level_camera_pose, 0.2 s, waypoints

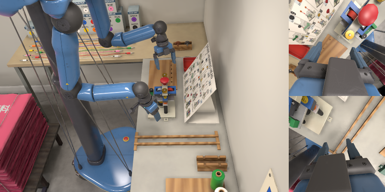R -48 1022 914, 20 97 17, 64 0 -77, 60. L 37 948 1237, 10 98 -16, -91 2 -41, 94. Base. Camera 1175, -6 69 72, 100 9 0
R488756479520597517564500423060 L509737559510598484409502459094 B500500500

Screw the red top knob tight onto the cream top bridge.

R488755479 L510738564516597482423501437094
